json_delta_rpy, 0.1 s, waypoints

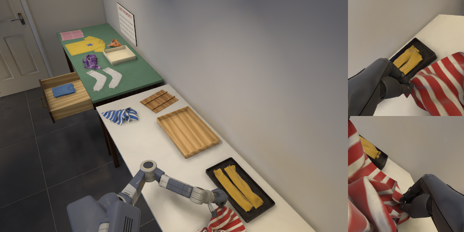R 575 -119 826, 52 -7 -85, 84 -12 53, 0, tips 14 39 125, 21 51 126, 4 48 126, -13 47 122, -28 49 110. L 611 77 907, 18 -1 -98, -98 9 -18, 0, tips 14 -43 126, 23 -47 125, 3 -54 127, -13 -47 122, -27 -48 109. Base. Camera 40 -387 2159, 38 65 -66, 86 -50 0

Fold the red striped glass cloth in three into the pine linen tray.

{"right": {"position": {"x": 0.7, "y": -0.2, "z": 8.4}, "rotation": {"roll": 1.4, "pitch": -0.5, "yaw": 1.5}, "thumb": {"thumb_x": 2.1, "thumb_y": 20.4, "thumb_z": -7.8}, "index": {"index_x": -1.7, "index_y": -10.8, "index_z": -4.6}, "middle": {"middle_x": 0.6, "middle_y": -6.4, "middle_z": -3.5}, "ring": {"ring_x": 0.0, "ring_y": 0.5, "ring_z": 0.0}, "little": {"little_x": 0.1, "little_y": 0.0, "little_z": 0.0}}, "left": {"position": {"x": -0.8, "y": 0.8, "z": 2.3}, "rotation": {"roll": -0.1, "pitch": -0.1, "yaw": 0.0}, "thumb": {"thumb_x": 2.9, "thumb_y": -22.0, "thumb_z": -8.0}, "index": {"index_x": -3.0, "index_y": 9.7, "index_z": -3.6}, "middle": {"middle_x": 1.0, "middle_y": 9.0, "middle_z": -5.0}, "ring": {"ring_x": 0.0, "ring_y": -0.1, "ring_z": 0.1}, "little": {"little_x": 0.1, "little_y": 0.0, "little_z": 0.0}}, "base": {"forward": 0.4, "left": 0.5, "turn_left": 0.0}}
